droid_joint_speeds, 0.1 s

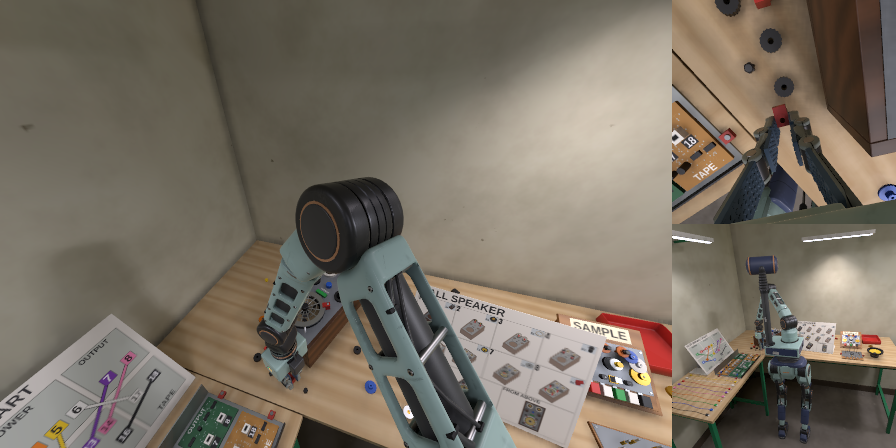R joints -48 43 15 119 -29 22 18, 236 360 843, 0 0 -100, 93 -38 0, 15. Torso joints 421. Base. Head 17 35. Camera 4 161 1576, 79 23 -57, 29 -96 0

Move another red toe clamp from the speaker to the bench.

[-0.07, 0.14, -0.08, -0.06, -0.04, -0.09, 0.04, 0.92, 0.000, 0.000, 0.000, 0.00, 0.00, 0.00]
